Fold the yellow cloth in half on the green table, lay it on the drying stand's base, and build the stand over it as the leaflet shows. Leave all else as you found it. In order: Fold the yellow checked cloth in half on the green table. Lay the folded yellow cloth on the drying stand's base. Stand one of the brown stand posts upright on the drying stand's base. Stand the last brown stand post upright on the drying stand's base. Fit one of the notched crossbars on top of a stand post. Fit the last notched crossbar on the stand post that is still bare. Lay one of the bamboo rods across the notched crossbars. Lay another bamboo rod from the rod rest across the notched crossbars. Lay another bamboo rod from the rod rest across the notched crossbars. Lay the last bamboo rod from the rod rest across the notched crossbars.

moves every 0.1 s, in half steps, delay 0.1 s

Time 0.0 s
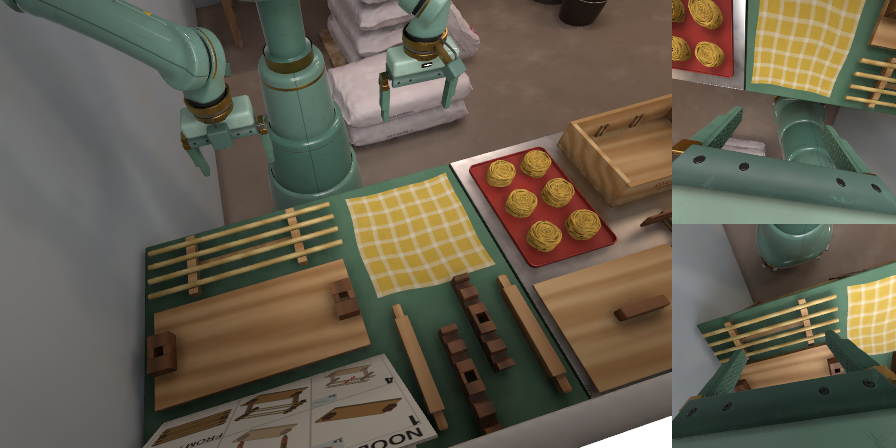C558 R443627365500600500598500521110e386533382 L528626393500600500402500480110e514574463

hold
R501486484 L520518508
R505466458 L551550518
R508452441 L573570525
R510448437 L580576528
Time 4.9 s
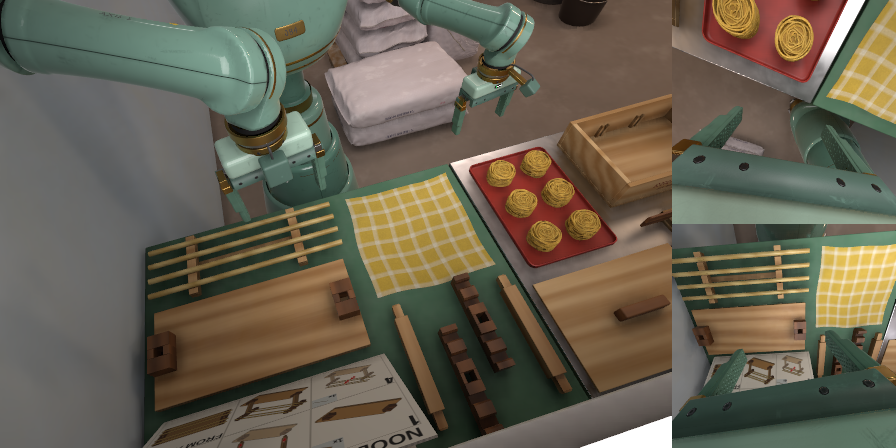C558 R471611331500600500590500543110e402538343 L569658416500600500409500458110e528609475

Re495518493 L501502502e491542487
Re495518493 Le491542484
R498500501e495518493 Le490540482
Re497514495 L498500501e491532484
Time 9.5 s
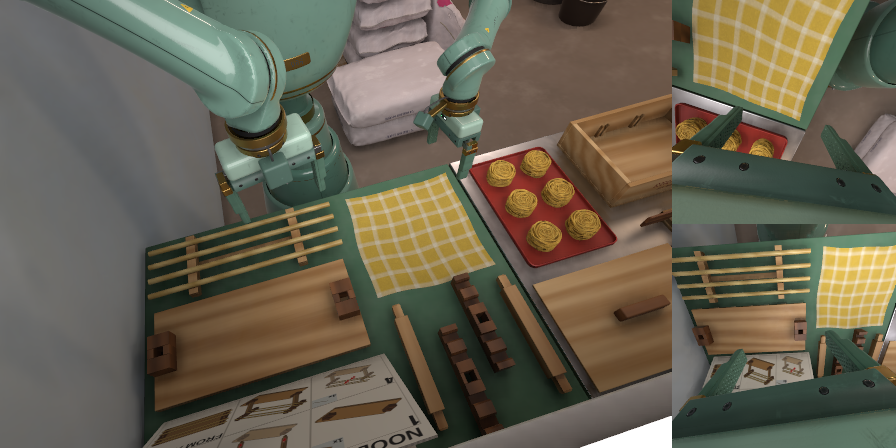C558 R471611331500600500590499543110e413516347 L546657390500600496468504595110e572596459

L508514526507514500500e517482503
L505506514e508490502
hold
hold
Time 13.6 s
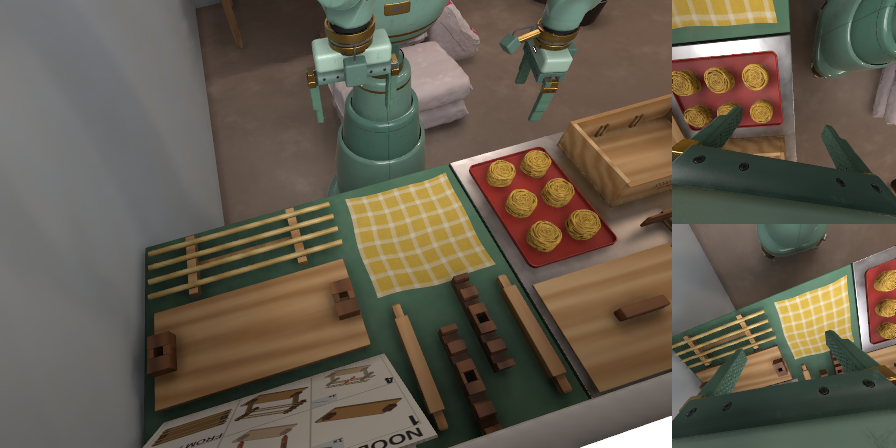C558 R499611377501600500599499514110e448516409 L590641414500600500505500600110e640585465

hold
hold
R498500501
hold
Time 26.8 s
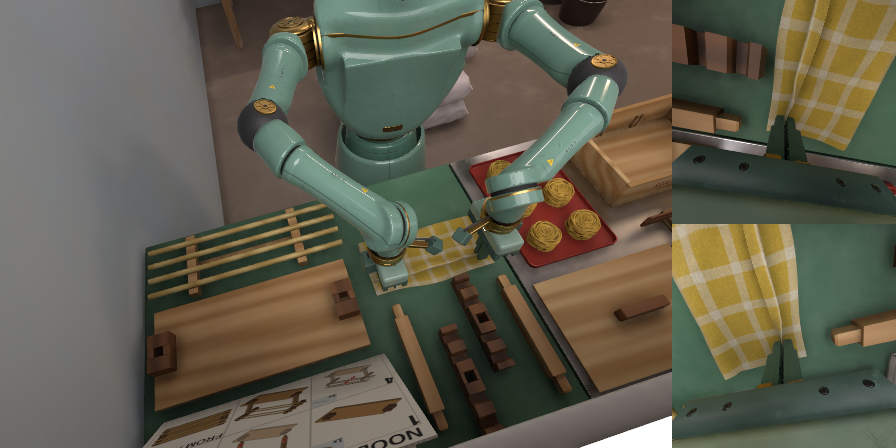C558 R510682329500600501525501403002e458615377 L562683343500600500475500597003e610619397

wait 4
R499498503
hold
hold
R501498502500500500532 L499500503500500500532
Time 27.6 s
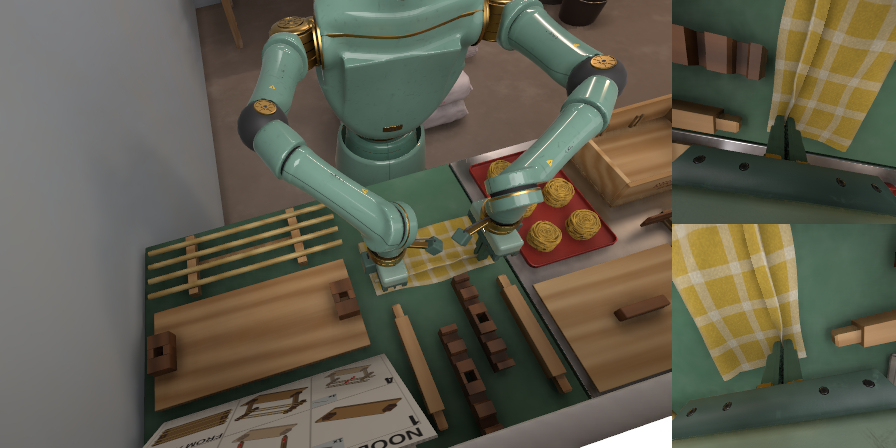C558 R510682329500600501525501403002e458615377 L562683343500600499475501597003e610619397

hold
hold
hold
R498496501 L500494500
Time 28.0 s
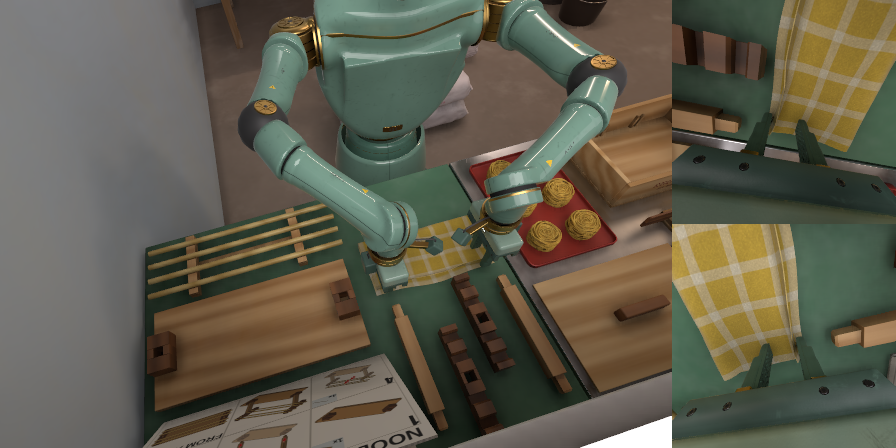C558 R510682329500600501525501403034e458615377 L562683343500600500475500597035e610619397

R498476501 L500476500
R498456504 L499456506
R495456521 L496456522
R490466538 L490468538
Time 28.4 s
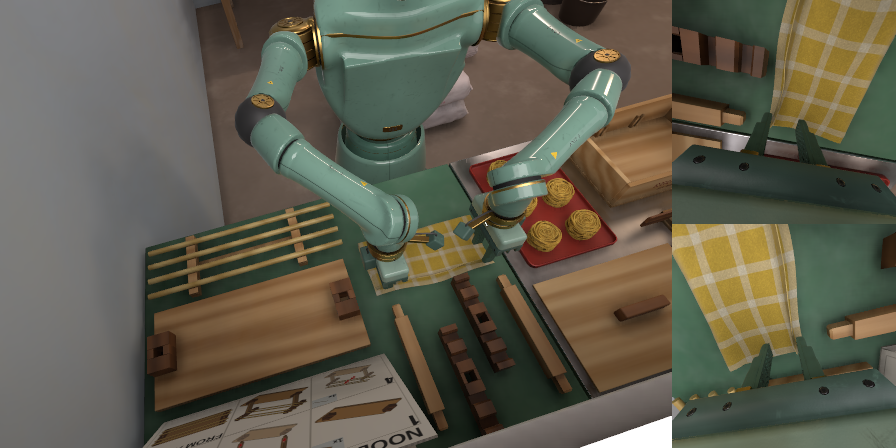C558 R509675331500600501525501403034e456611378 L562676344500600499475501597035e611615398

R485480559 L485482559
R482488573 L482490573
R479492580 L481494581
R482494576 L480494577
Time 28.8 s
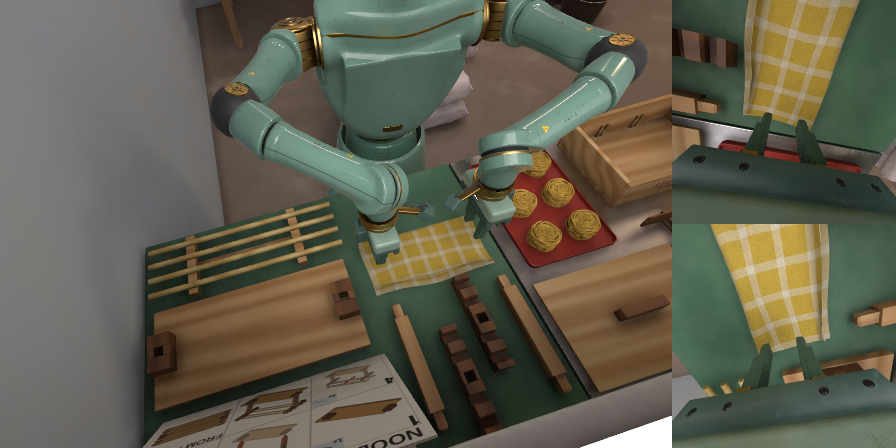C558 R506672345500600500525500403034e444607381 L558673359500600499475501597035e617611401

R488496550 L488496550
hold
R499500503
hold
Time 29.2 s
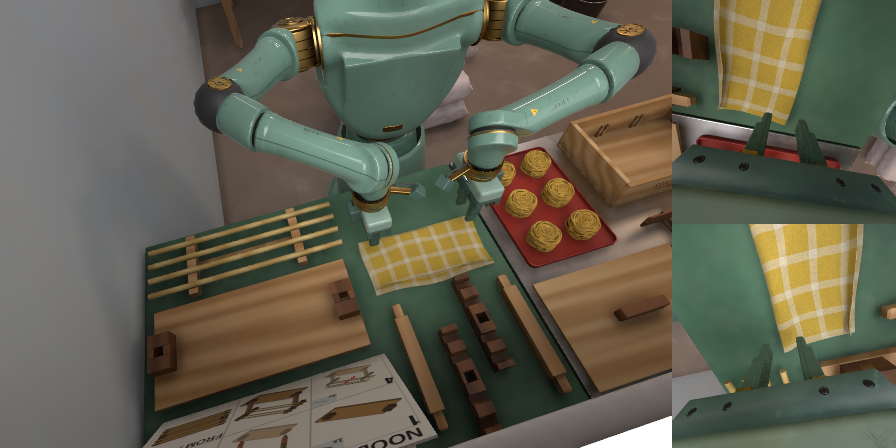C558 R504672351500600501525501403034e440607382 L557673365500600499475501597035e618609402

L499498503
hold
R494512502498498501500 L499512503500498500500
R481532504498494501500 L499536503500496500500
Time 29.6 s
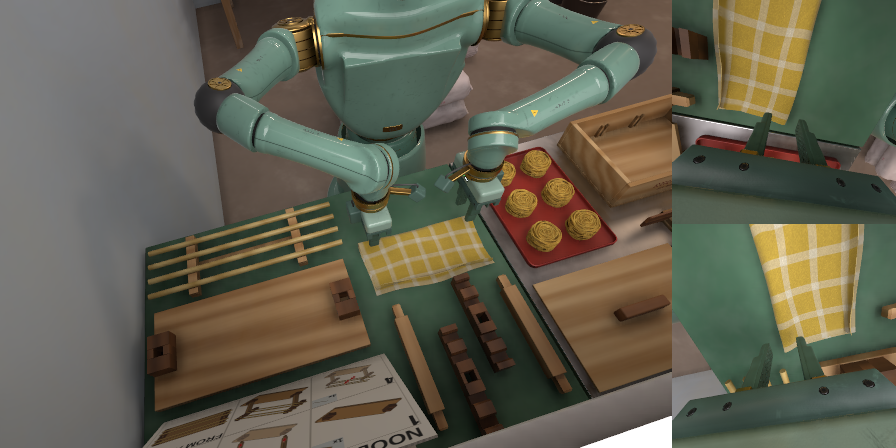C558 R504673351500600501526501403034e440607382 L557674365500600500475500597035e618610401

R479544505500494500500 L499546503500496500500
R488544503 L499542503
R496534501 L501532502500498500500
R498524501 L501524502
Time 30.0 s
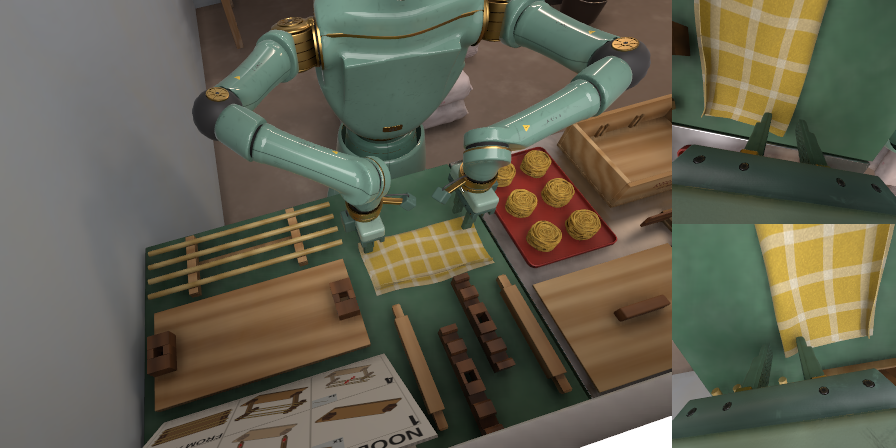C558 R501682352500600501528501404034e438612382 L557683365500600500473500596035e618615400

R499514503 L500514500
R499510503
hold
hold
R500508500503500501495 L502504499500500500495
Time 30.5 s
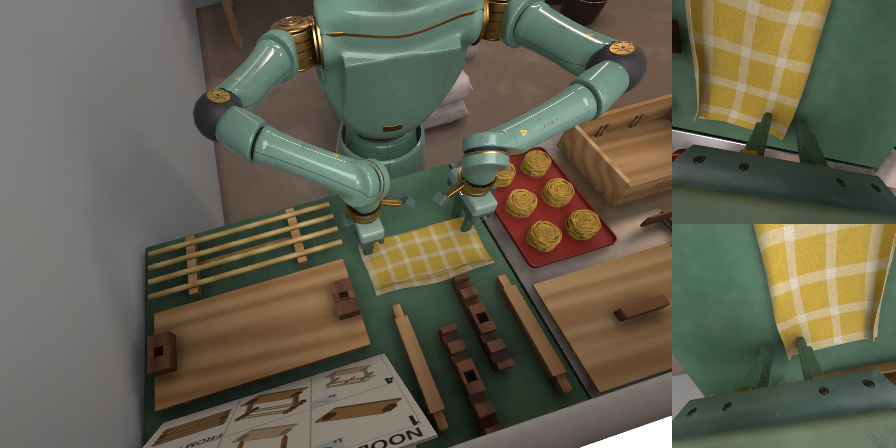C558 R501683352500600499528500404034e438612382 L557684365500600500472501596035e618616400

R501508497503500501487 L501506497500500500487
R501508497 L501506494
R501508497503500501496 L501506494501500502495
R501508494
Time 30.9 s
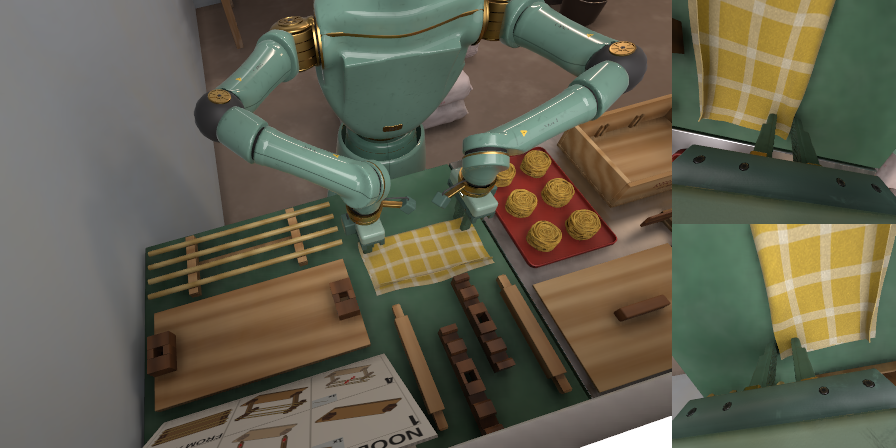C558 R501683351500600500528500404017e438612382 L557684364500600499472501596016e618616400

R502508496502498499495 L501506494501500502496
R501508494 L502506492
R501508494503500501494 L503506493502500499494
R503508493 L503506493
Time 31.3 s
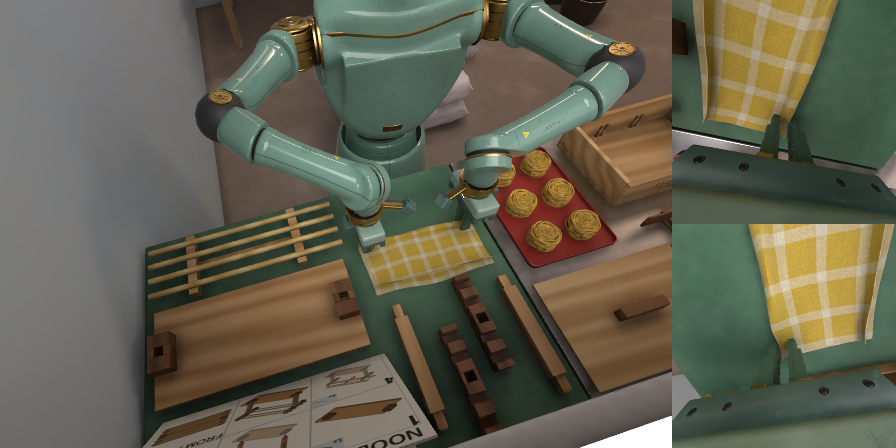C558 R501683350500600501528500404004e439613381 L557684364500600500472500596006e618617400

R503508493500500500500 L503506491
R502508492 L503506491
R503508491 L503506491
L504506492498500501490
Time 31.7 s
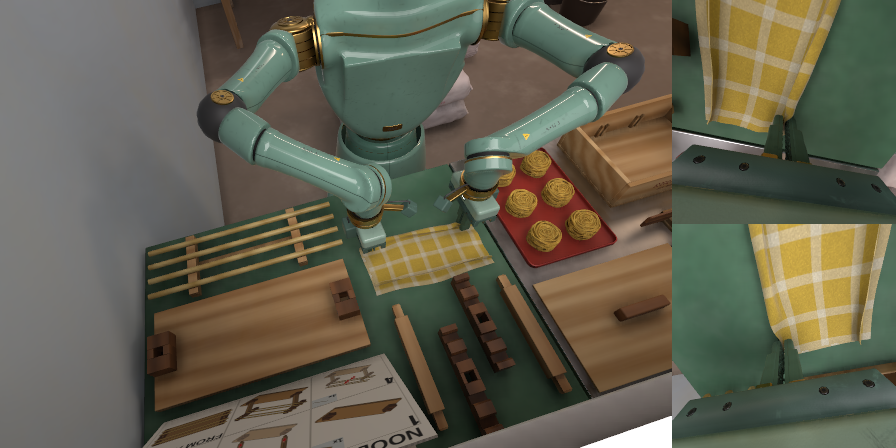C558 R501683349500600501528501404004e440613381 L557684363500600500472500596006e617617400

hold
R501508494
hold
hold
R502486492 L502482492
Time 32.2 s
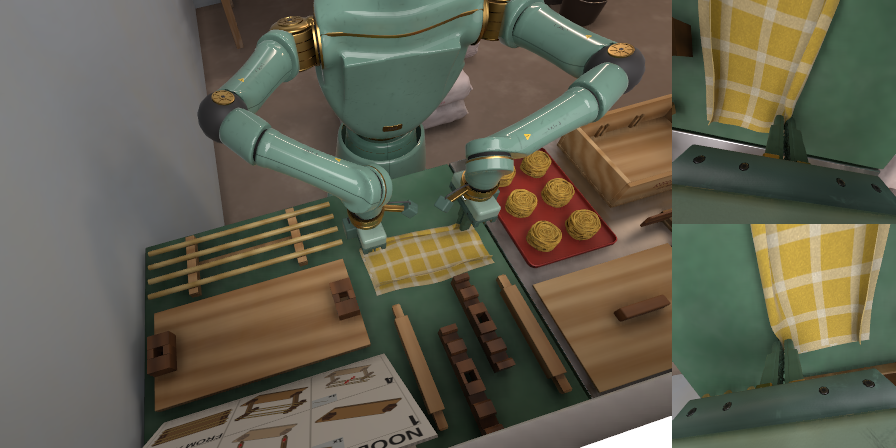C558 R501683349500600501528501404004e440613381 L557684363500600500472500596004e618617400

R504460488 L502458489
R507434485 L502434489
R505420487 L504420488
R506416484 L506414484
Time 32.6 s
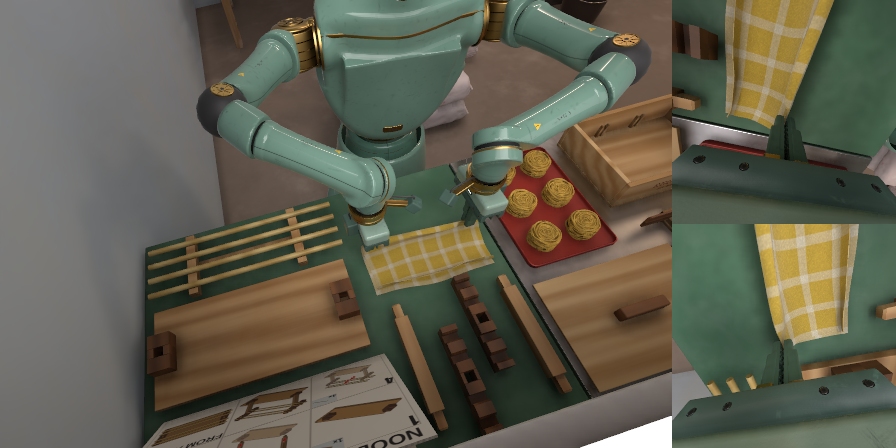C558 R503670346500600500528500404003e441606382 L558672359500600499472501596003e617610401

R506414481 L505412482
R506410484 L504410485
R504406488 L503406491
R501408494 L502408499
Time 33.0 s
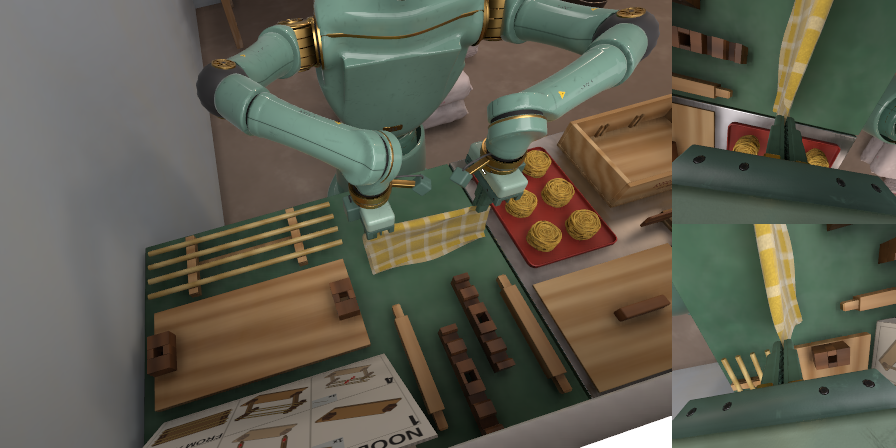C558 R504651342500600500528500404003e445596384 L559653356500600499472500596003e614599403

R502414499501500502500 L499414503
R501446502 L499446503
hold
hold
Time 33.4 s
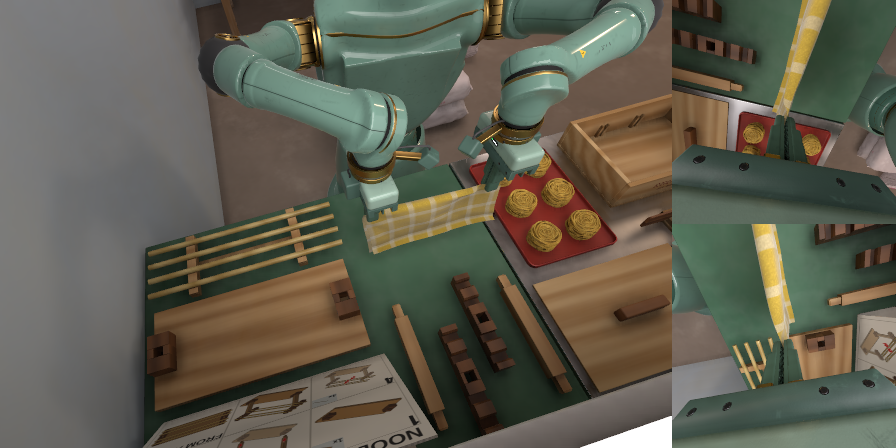C558 R504639342500600501528501404003e448590386 L559641356500600499472501596003e612593405

hold
L499498503500502500500
hold
B501500499
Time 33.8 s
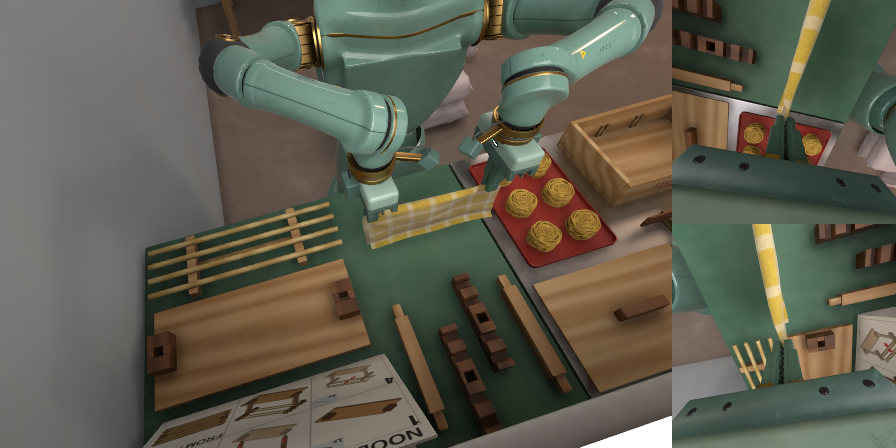C558 R504639342500600501528501404003e448590386 L559641356500600499473500596003e612593405

L500500500 B502499497
B504498494
B506498492
B508498490
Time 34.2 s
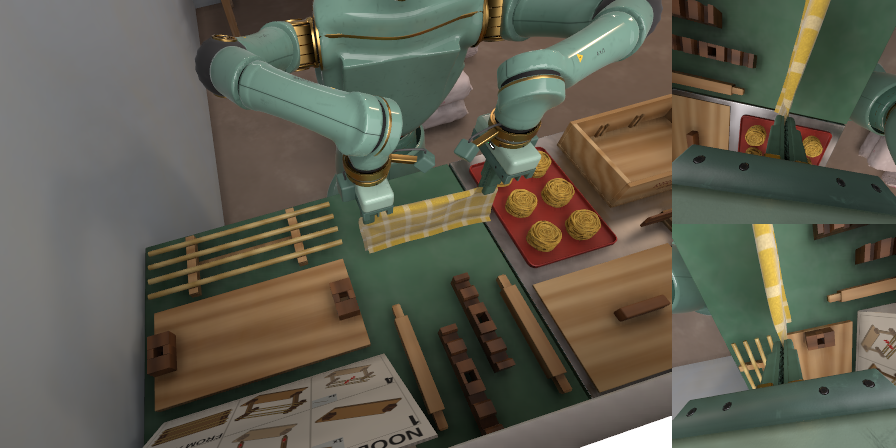C558 R501639340500600501527501404003e446590386 L556641353500600500474500597003e610593401

B509497487
B511496485
B512496484
B513495482
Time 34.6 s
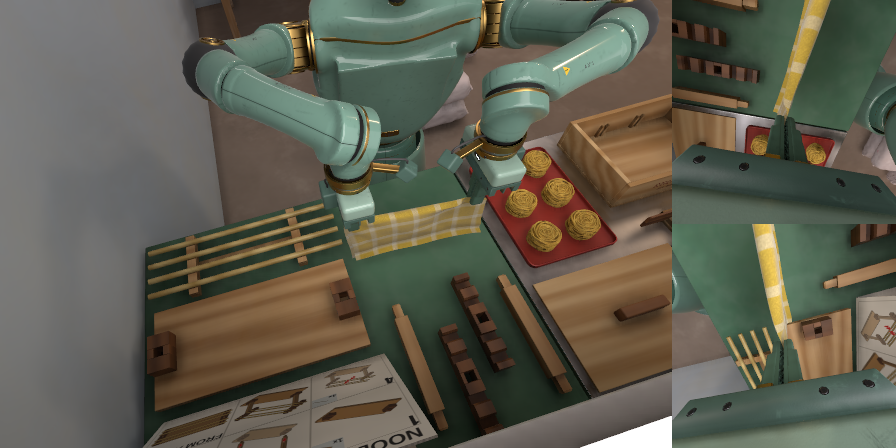C558 R493639336500600501523501403003e440590384 L549641347500600500478500598003e605593393

B515495480
B516495479
B516494478
B516494478
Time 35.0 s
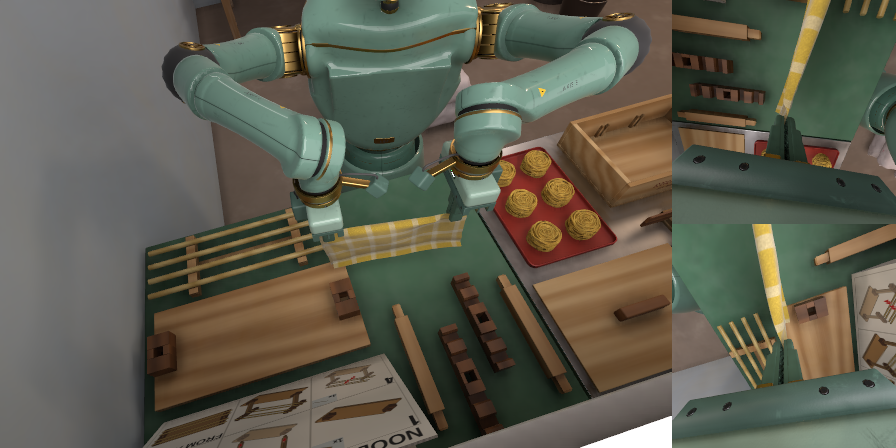C558 R482639331500600501517501401003e432590383 L538641339500600500484500599003e596593381

B516494477
B516494477
B516494478
B516494479
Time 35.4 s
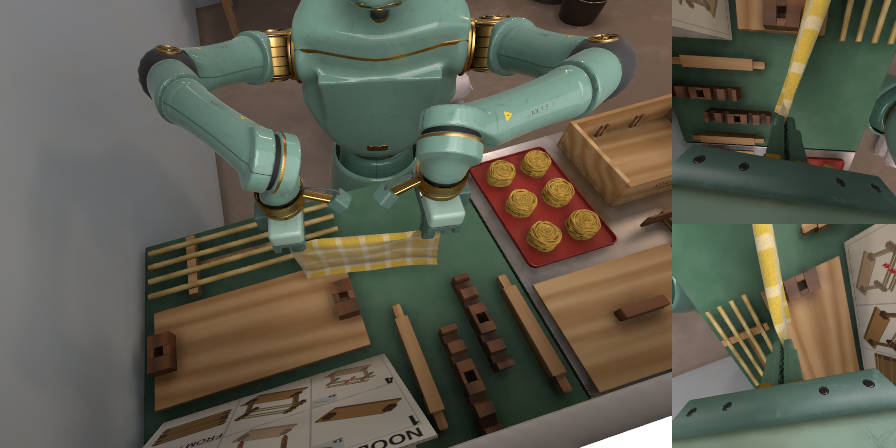C558 R468639327500600501510501400003e422590382 L525641330500600500491500600003e587593369

B515495479
B514495480
B513495482
B512496484
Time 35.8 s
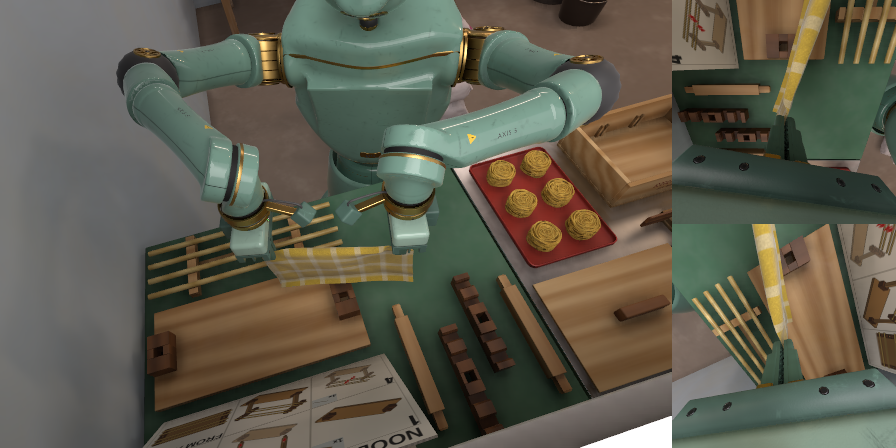C558 R457639324500600501504501400003e414590381 L514641324500600500497500600003e577593358

B511496486
B509497488
B507498490
B506498492
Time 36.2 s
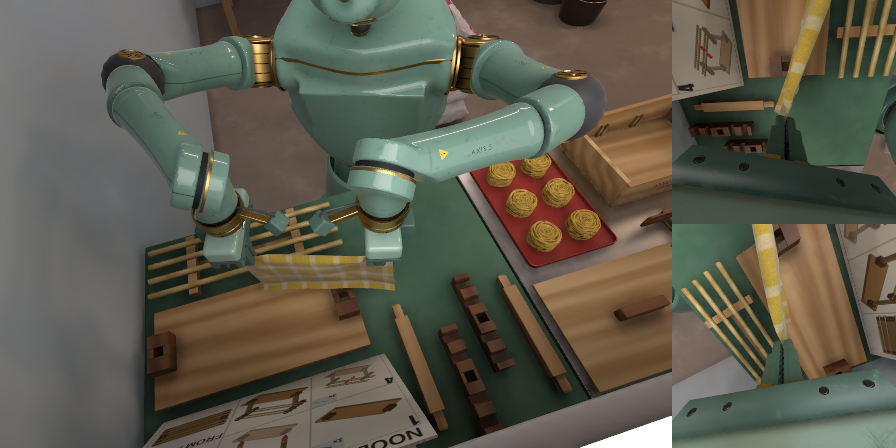C558 R449639323500600501500501400003e409590381 L506641320500600500501500600003e571593352

B504498495
hold
hold
hold
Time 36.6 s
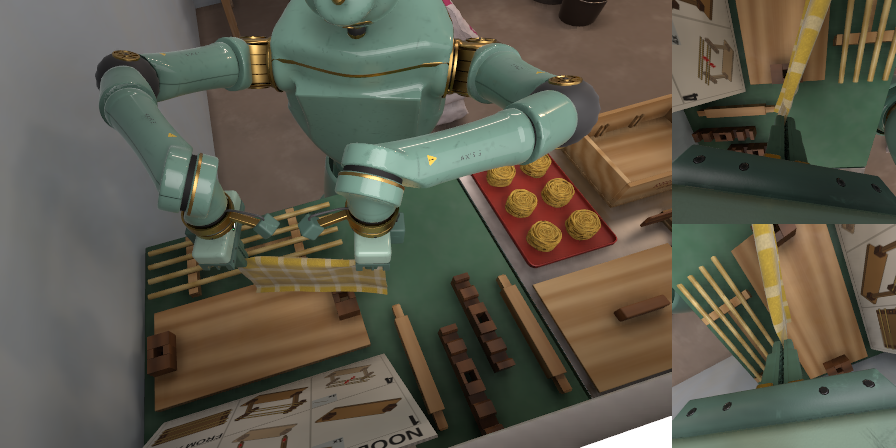C558 R448639322500600501499501400003e407590381 L504641319500600500502500600003e569593351

hold
hold
hold
hold
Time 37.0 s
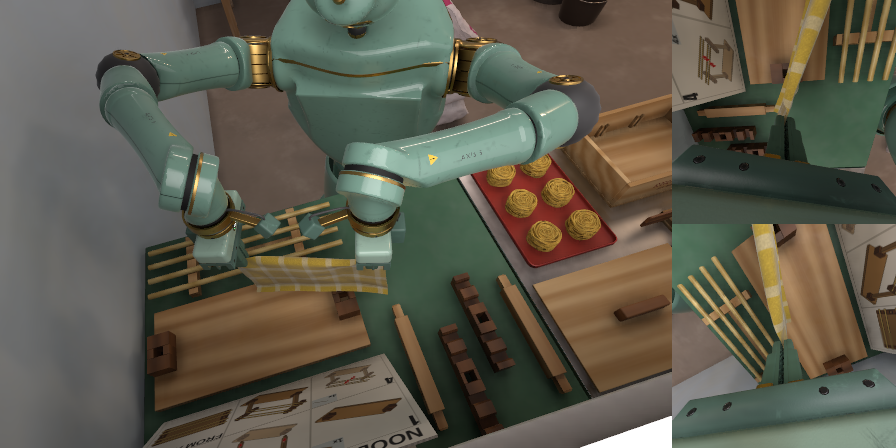C558 R448639322500600501499501400003e407590381 L505641319500600500502500600003e569593351

hold
hold
R478498469489492498500 L473498482489492498500
R456498436479486498500 L443498464476484497500
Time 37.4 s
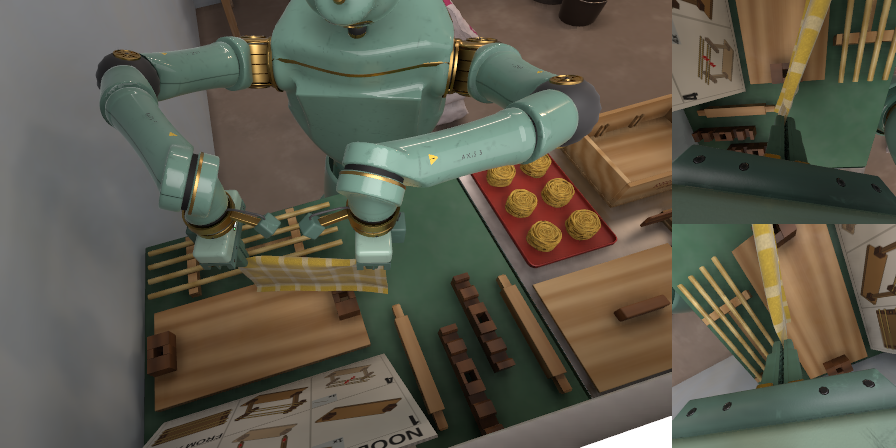C558 R446639320501600498502498400003e407591381 L503641318500600497500503600003e567593351

R442500423476484497500 L431498455471480496500
R445500424476484497500 L433496456470478499500
R450496423473484496500 L436496456470478499500
R447496423472482498500 L436496456470480499500
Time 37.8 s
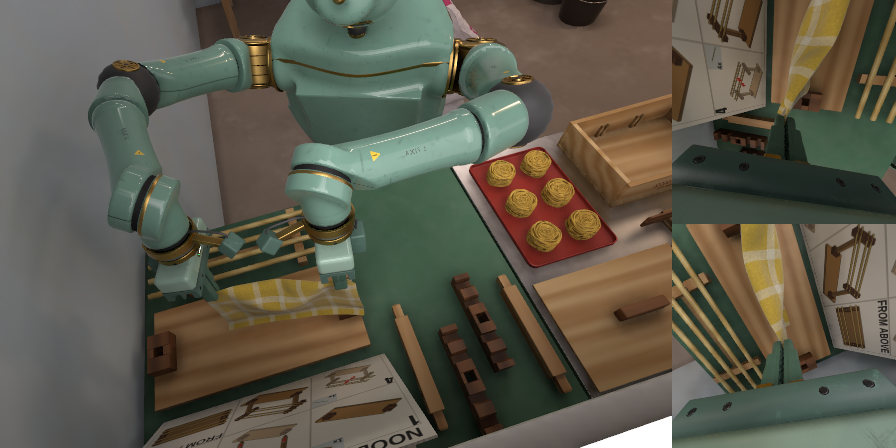C558 R435639303505598481513480403003e406595380 L489641308506597477485524596003e550592352

R445498424473482496500 L440502461472482498500
R449500426473484496500 L452510465476484497500
R459510436477488499500 L469522473483490500500
R470522450483490500500 L485536481490496500500
